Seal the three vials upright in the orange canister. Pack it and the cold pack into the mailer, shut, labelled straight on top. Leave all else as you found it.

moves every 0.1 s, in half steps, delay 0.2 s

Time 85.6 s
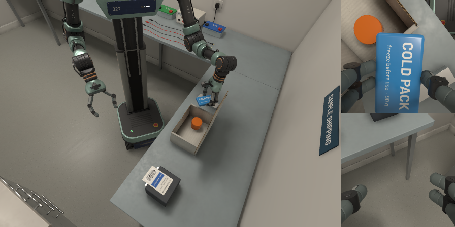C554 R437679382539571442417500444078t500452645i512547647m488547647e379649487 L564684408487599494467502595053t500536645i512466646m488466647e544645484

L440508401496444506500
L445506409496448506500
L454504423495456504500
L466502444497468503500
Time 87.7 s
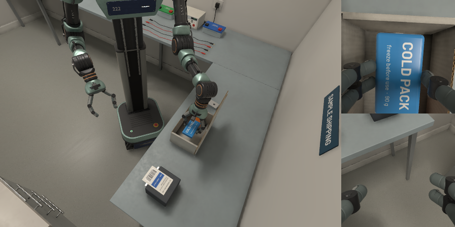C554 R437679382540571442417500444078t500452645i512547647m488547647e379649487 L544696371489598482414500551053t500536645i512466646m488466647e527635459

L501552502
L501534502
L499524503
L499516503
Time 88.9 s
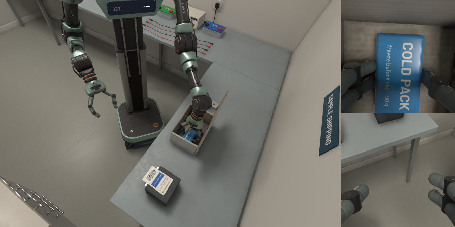C554 R438678381542570443421498439074t500454645i512545647m488546647e377649484 L544716371489598481414501552053t500536646i512466647m488466647e530630454

R537466456475440507500t500511500i500488500m500488500 L500452504t500504500i500496500m500496500
R539466456474438505500t500512500i500488500m500487500 L500426506t500506500i500494500m500494500
R540466458474438505500t500503499i500497499m500497499 L500404506498502501500
R537468461477442506500t500513496i500490497m500489497 L500396513492506501500i500496500m500496500
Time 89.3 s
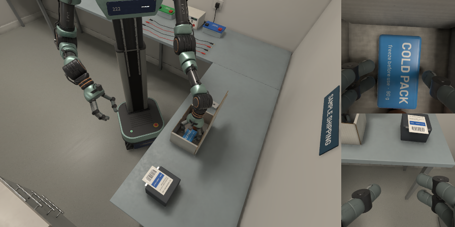C554 R445673373560564452450484415044t500470645i512531647m488532647e374649468 L544713371490598481414501551059t500539646i512463647m488463647e529633457

R534470464479448506500t500502499i500498499m500497499 L499398522484512504500
R526476473482460504500t500512497i500490498m500489498 L501418532472522506500
R520482484486472503500t500498502i500500501m500500501 L502434540460530508500
R511490496t500504500i500497500m500496500 L502446546457534510500
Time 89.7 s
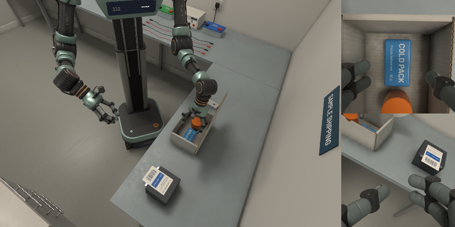C554 R455666363575560473495465407020t500482643i512520645m488520645e380648450 L544690373488596476417503555069t500544646i512458647m488458647e527639464

Rt500495503i500502502m500503502 L502446546456534508500
R499498503500500500500m500502501 L501446544456534508500
Rt500496501i500502501 L501446542457532510500
L501452538459530509500
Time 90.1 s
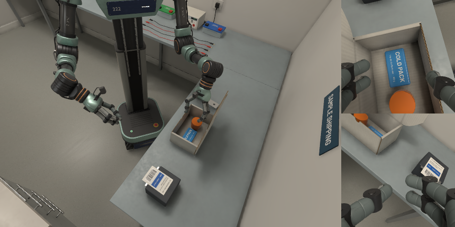C554 R457663360578560480507459409016t500484644i512517646m488517646e384647444 L544677381475584453430518570070t500544646i512457647m488457647e533648482

L501456536462528508500
L502466527470522507500
L501474519479516506500
hold
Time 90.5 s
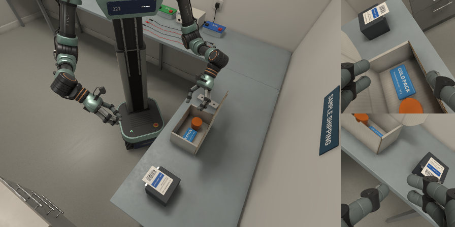C554 R457663360578560480508459409022t500480645i512519647m488519647e383647444 L543667389458566438446537575070t500544646i512457647m488457647e545648499

L500496504
L499498503500500500500
hold
hold
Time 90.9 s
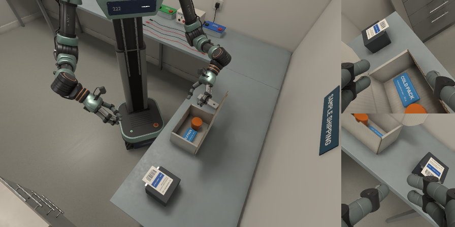C554 R457663360578560480508459409022t500480645i512519647m488519647e384647444 L544663391452559435450542575070t500544646i512457647m488457647e549647504

B501496506
B504490517
B507482530
B510475542
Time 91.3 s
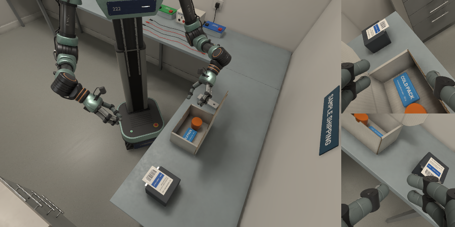C554 R457663360578560480508459409022t500480645i512519647m488519647e383647444 L544663391452559435450542575070t500544646i512457647m488457647e549647504

L494500496 B512469553
B515464562
B517460570
B518457574
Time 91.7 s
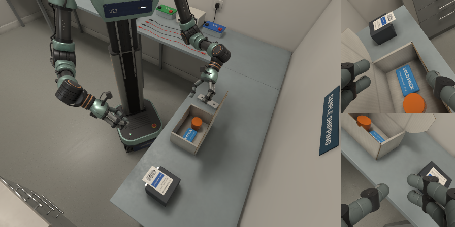C554 R466663356579560487517459410022t500480645i512519647m488519647e384647429 L548663395459559430443542570070t500544646i512457647m488457647e541647508

B519455578
L498498501 B519455578
B519457577
B518459572
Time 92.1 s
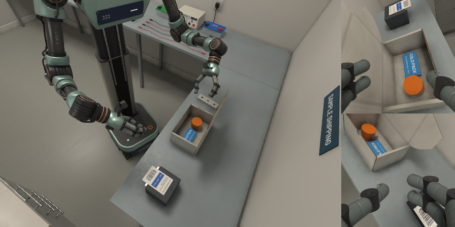C554 R486663347580560507537459417022t500480645i512519647m488519647e388647402 L557663405477559423428542554070t500544646i512457647m488457647e524647513

B517461569
B515465561
B512470552
B509476541
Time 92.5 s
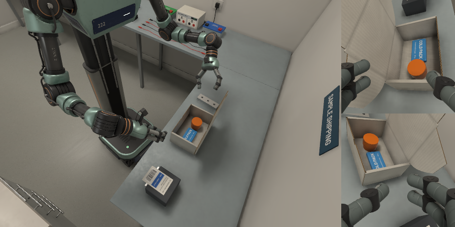C554 R506663344577560524555459427022t500480645i512519647m488519647e399647376 L562663416494559420417542537070t500544646i512457647m488457647e508647514

B506483529
B504490518
hold
hold
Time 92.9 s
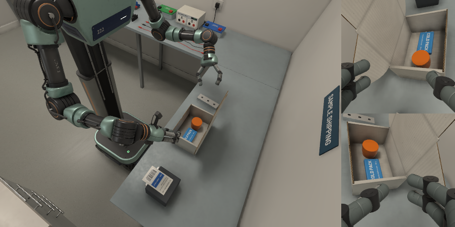C554 R518664344573560534564459435022t500480645i512519647m488519647e408647362 L565663423505559419413542526070t500544646i512457647m488457647e497647513

hold
hold
hold
hold
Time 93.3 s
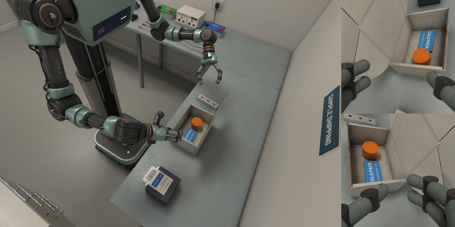C554 R519663345572560535565459435022t500480645i512519647m488519647e409647361 L565663424505559419413542525070t500544646i512457647m488457647e497647514

hold
hold
hold
R513490500510498498500 L507490489495502508500t500493500i500507500m500507500
